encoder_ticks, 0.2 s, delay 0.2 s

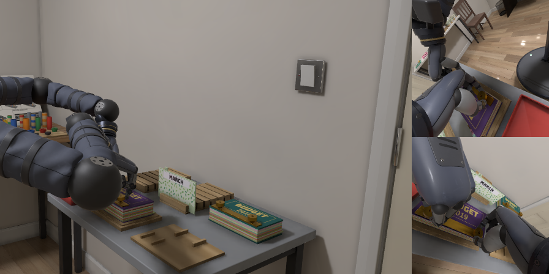R joints 68 42 -77 128 40 -92 77, 471 -112 79, 0 -1 -100, 100 4 0, 7, tips 15 31 124, 15 63 125, 7 44 70, -10 40 62, -21 39 56. L joints 87 30 -94 97 115 -60 -53, 450 7 78, 0 1 -100, 36 93 0, 7, tips 12 -31 123, 17 -63 125, 6 -43 70, -10 -40 62, -21 -39 56. Torso joints 605. Base. Camera 104 -1150 482, 50 84 -21, 86 -51 4
2821,2529,1177,3507,2499,1006,2927,7,15,31,124,15,63,125,7,44,70,-10,40,62,-21,39,56,3033,2393,974,3155,3358,1370,1445,7,12,-31,123,17,-63,125,6,-43,70,-10,-40,62,-21,-39,56,605,0,0,2048

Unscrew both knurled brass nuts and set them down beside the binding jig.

2849,2638,1163,3472,2678,1313,2507,0,16,40,121,17,53,122,7,44,65,-10,41,58,-21,40,53,3226,2417,731,3317,3158,1681,1995,0,20,-45,120,17,-51,121,7,-43,66,-10,-40,59,-21,-41,53,606,0,0,2048
